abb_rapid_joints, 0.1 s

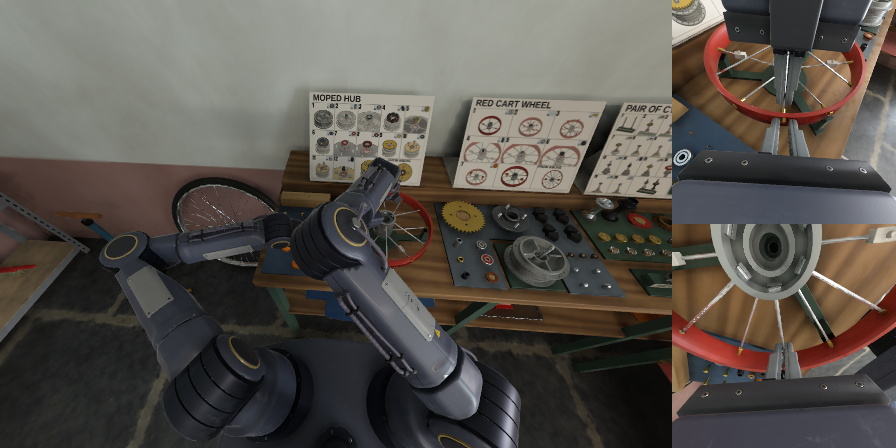R joints -58 76 -78 86 66 84 38, 481 -14 81, -15 25 -96, -86 -50 0, 2. L joints 51 74 78 124 -102 43 17, 452 30 77, 38 -65 -66, -86 -50 0, 12. Torso joints 480. Base. Head 5 52. Camera 49 8 679, 61 5 -79, 9 -100 0
T_ROB_R: MoveAbsJ [-58.1,75.8,-77.6,86.2,66.2,84.2,37.5], vmax, fine, tool0;
T_ROB_R: g_MoveTo 2.0;
T_ROB_L: MoveAbsJ [50.5,73.8,77.7,123.8,-102.3,42.9,17.3], vmax, fine, tool0;
T_ROB_L: g_MoveTo 12.3;
Set_torso [480.3];
Set_base [0.0,0.0,0.0];
Set_head [5.0,51.9];

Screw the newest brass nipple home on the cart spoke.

T_ROB_R: MoveAbsJ [-58.1,75.8,-77.4,86.2,66.4,84.2,37.7], vmax, fine, tool0;
T_ROB_R: g_MoveTo 0.0;
T_ROB_L: MoveAbsJ [50.8,74.0,77.3,122.8,-101.6,42.2,15.5], vmax, fine, tool0;
Set_base [0.0,-0.2,0.0];
